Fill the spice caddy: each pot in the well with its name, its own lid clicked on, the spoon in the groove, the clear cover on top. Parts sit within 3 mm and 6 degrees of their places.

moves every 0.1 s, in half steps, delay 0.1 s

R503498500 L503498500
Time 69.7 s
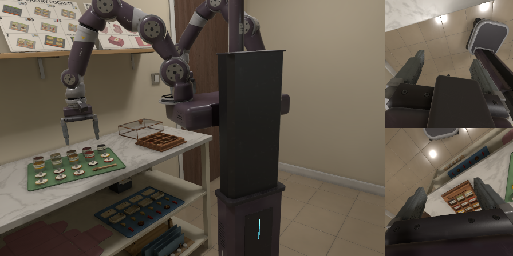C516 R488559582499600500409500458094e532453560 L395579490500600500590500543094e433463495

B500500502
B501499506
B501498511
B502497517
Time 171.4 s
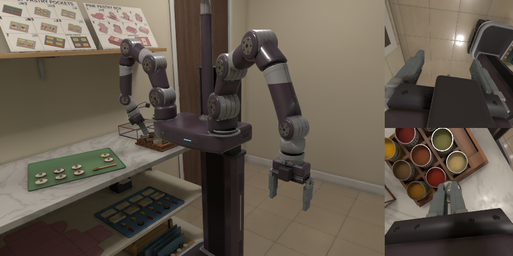C516 R435613627539591514536499407012e428495606 L570614430500600500429500570094e552499465

R570498569501532499500
R571500568501530499500
R564500561503528497500
R548498545503522497500
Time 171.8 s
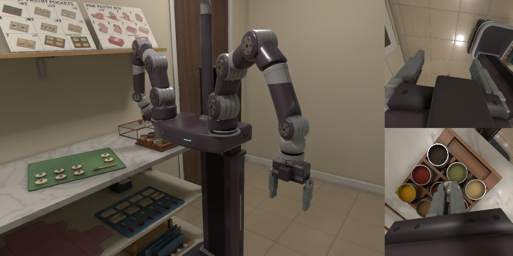C516 R450613642541591504513499401012e438497618 L570614431500600500429500570094e552499465

R528498528501514499500
R511500511
hold
hold
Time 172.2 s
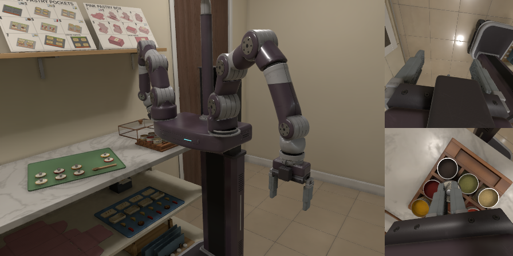C516 R454613646542591502507499400012e441497621 L570614431500600500429500570094e552499465

hold
R500498500
R503498500
R524500501503500500500
R550500501
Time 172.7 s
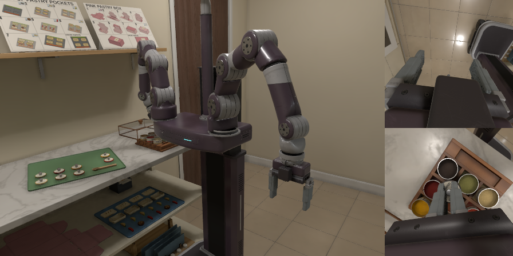C516 R455613646542591502507500400012e443497621 L570614431500600500429501570094e552499465

R558504501
R550510501
R528518500
R508522500
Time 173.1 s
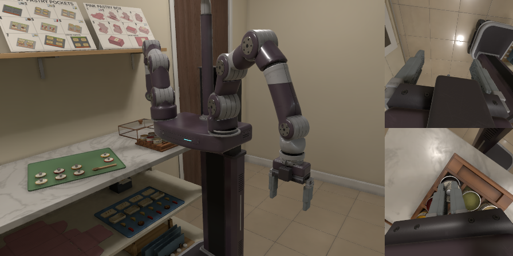C516 R466615646542591503506500400012e449498623 L571614430500600500429500570094e552499465

R500524500
R497522500
R497522500
R500528500
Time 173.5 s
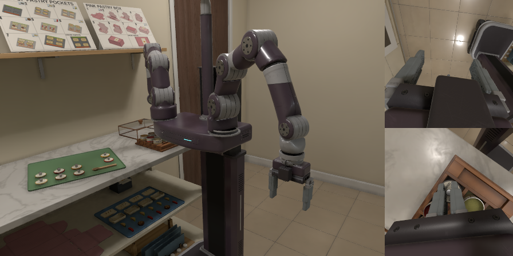C516 R467619646543590503507501400012e447502625 L570614430500600500429500570094e552499465

R500526500
R496502504500500500500
hold
hold
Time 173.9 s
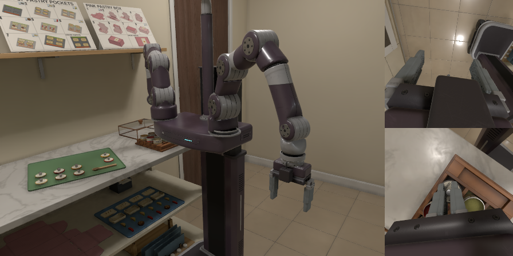C516 R466619646543590504507501400012e447502625 L570614430500600500429500570094e552499465

hold
hold
R499500501
R500492500497500500500
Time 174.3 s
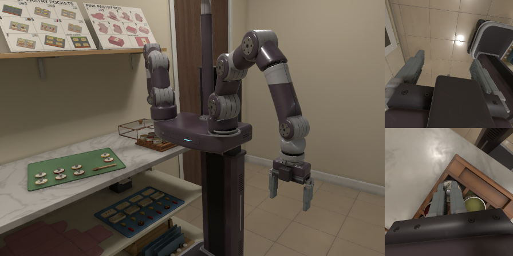C516 R467620646543590504506501400012e448502624 L570614430500600500429500570094e552499465

R499484499
R494482497500500489500
R490484499500500480500
R490492499500500486500
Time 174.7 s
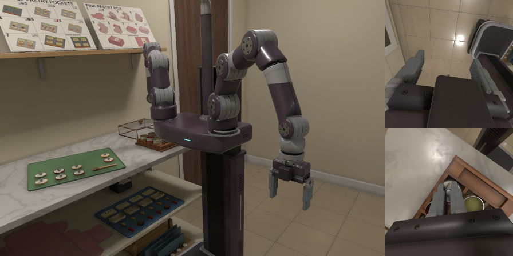C516 R466617646547588503507500400012e445501624 L571614431500600500429500570094e552499465

hold
hold
hold
R500498500
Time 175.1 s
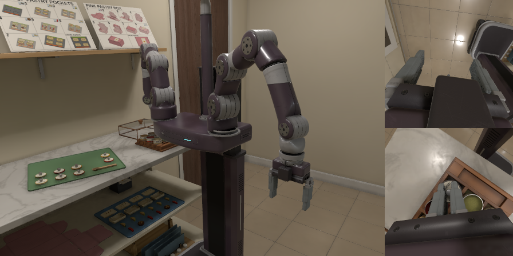C516 R465616646551586503507500400012e444501624 L570614431500600500429500570094e552499465

hold
R501504499500500506500
R506512500499500516500
R507514501500500517500
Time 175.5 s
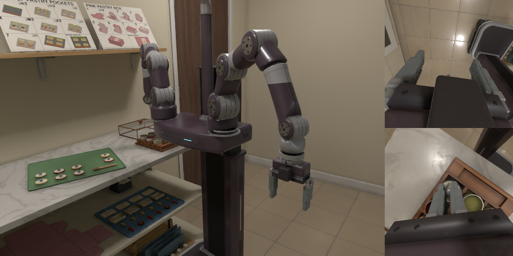C516 R466617646548588503507500400012e446501624 L570614431500600500429501570094e552499465

R504512501
R500510500
hold
R496500499500500500512
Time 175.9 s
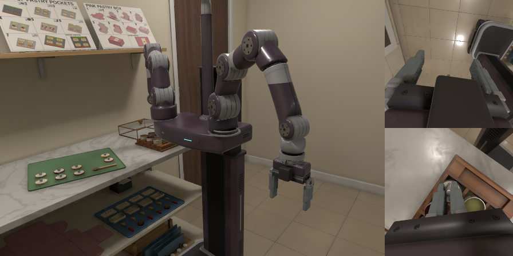C516 R467619647542590503507500400012e448502625 L570614430500600500429500570094e552499465

R499500499
hold
hold
R494486494500498500500
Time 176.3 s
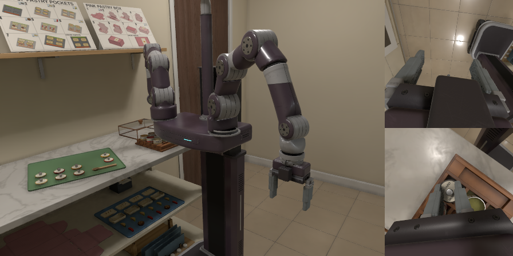C516 R467619646542591503507500400024e448502625 L570614431500600500429500570094e552499465

R486460489500494500500
R467450476500486500500
R442458456499474499503
R423472444499466499505
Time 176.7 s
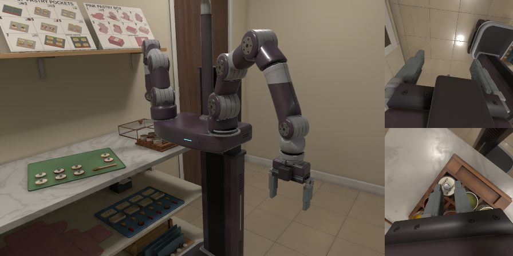C516 R461612642542591507515501401024e444494615 L570614431500600500429501570094e552499465

R415488438499462501500
R413498437499462501500
R413502437497462500500
R415502435497460500504
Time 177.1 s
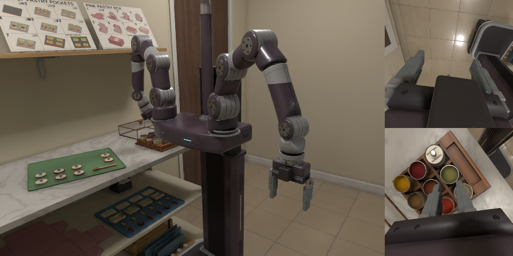C516 R442609629539590519543501410029e434492601 L570614430500600500429501570094e552499465

R413502434499460501500
R412502435497460503500
R411500437496460501500
R411500434497462500505
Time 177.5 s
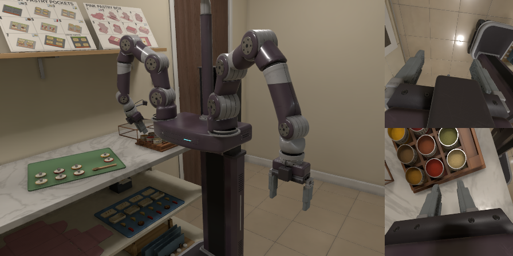C516 R423609614532590530568500427033e425492588 L570614430500600500429501570094e552499465

R411502434499462501500
R409502435497460503500
R411502434496460501500
R411502434497460500504
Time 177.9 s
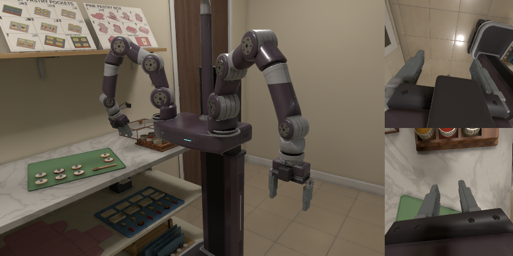C516 R403609600521590538587500451038e418494576 L570614430500600500429501570094e552499465

R409500435499460501500
R411500434499462501500
R411502434499462501500
R409502433499460501505
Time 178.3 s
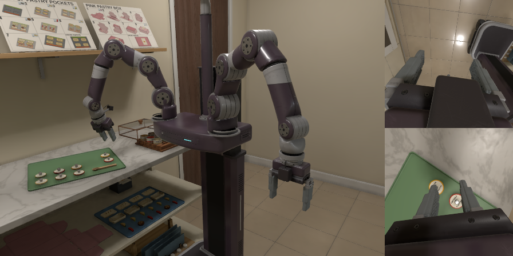C516 R384609585510590542598500478042e412499566 L570614430500600500429500570094e552499465

R409500433497460500500
R409500433497460500500
R409500433499458501500
R411500431499458501504
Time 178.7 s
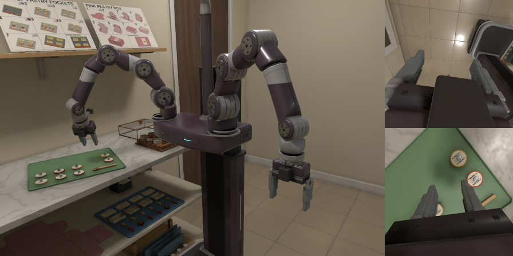C516 R364609570498590543600499509047e406505558 L570614430500600500429500570094e552499465

R411500431497460503500
R412508432497460503500
R413522434499460501500
R430536448500468503500
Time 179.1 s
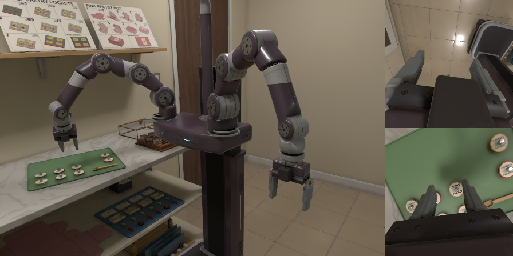C516 R344611555485591540592499538051e400515551 L570614430500600500429500570094e552499465

R457544469499482504500
R482536487497490503503
R494516497
hold
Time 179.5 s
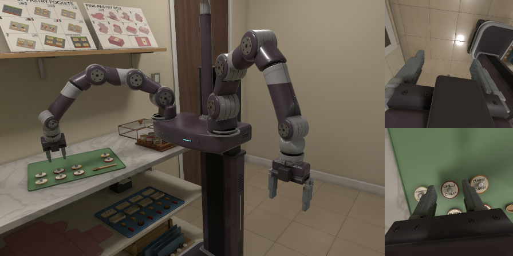C516 R336619549480591537587499550054e397523549 L570614430500600500429500570094e552499465

hold
hold
hold
hold
hold
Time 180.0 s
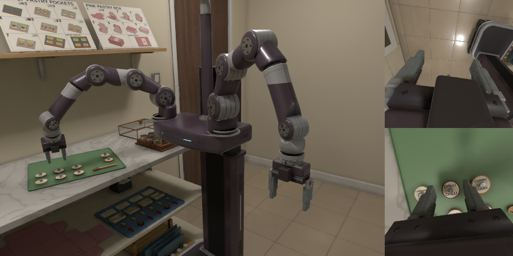C516 R336619548479591537587500550054e397523549 L570614430500600500429500570094e552499465

R501522501500500500487
R500544500500502500476
R499552499
R499544499
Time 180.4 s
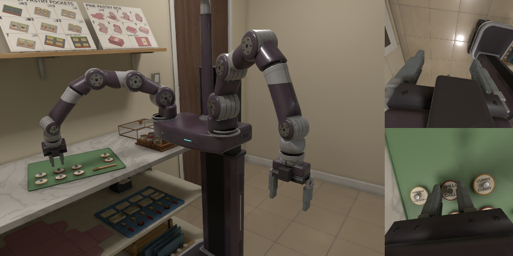C516 R336627548480591537587500549030e395529547 L570614430500600500429500570094e552499465

R501526501
hold
hold
R500498503
